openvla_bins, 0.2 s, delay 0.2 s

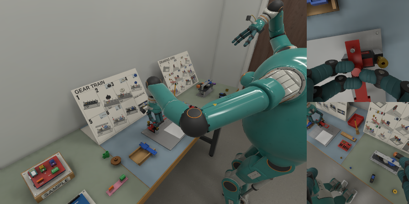R 526 -357 947, -61 70 37, 6 -43 90, 126, tips 0 -75 146, 12 74 147, -12 74 147. L 7 117 841, 3 86 51, -60 -39 70, 0, tips 0 10 129, 12 -13 131, -12 -1 126. Base. Camera 589, -2 -86 -51

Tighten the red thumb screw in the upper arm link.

128 128 128 128 128 128 255 128 128 128 128 128 128 128 128 128 128 128 127 129 166 151 0 128 128 128 128 128 128 128 128 128 128 128 128
